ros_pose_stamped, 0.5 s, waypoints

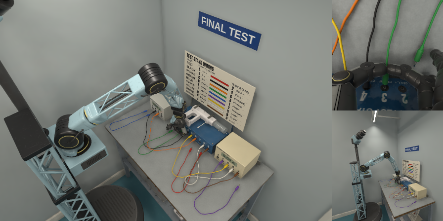R 717 -103 31, 1 0 -100, -2 100 0, 0, tips 0 -13 159, 30 95 176, 0 7 161, -30 103 173. Camera -34 -911 1326, 45 56 -69, 76 -65 -4
pose: {position: {x: 0.7168, y: -0.1034, z: 0.0313}, orientation: {x: -0.012, y: 1.000, z: -0.002, w: 0.005}}
gripper: {position: 0.0000}
thumb: {thumb_x: 0.0000, thumb_y: -0.0129, thumb_z: 0.1587}
index: {index_x: 0.0303, index_y: 0.0947, index_z: 0.1762}
middle: {middle_x: 0.0000, middle_y: 0.0071, middle_z: 0.1609}
ring: {ring_x: -0.0303, ring_y: 0.1032, ring_z: 0.1729}

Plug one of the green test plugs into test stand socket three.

pose: {position: {x: 0.7212, y: -0.1031, z: 0.0362}, orientation: {x: -0.014, y: 1.000, z: -0.001, w: 0.006}}
thumb: {thumb_x: 0.0000, thumb_y: -0.0071, thumb_z: 0.1554}
index: {index_x: 0.0303, index_y: 0.0947, index_z: 0.1761}
middle: {middle_x: 0.0000, middle_y: -0.0021, middle_z: 0.1557}
ring: {ring_x: -0.0303, ring_y: 0.1022, ring_z: 0.1735}
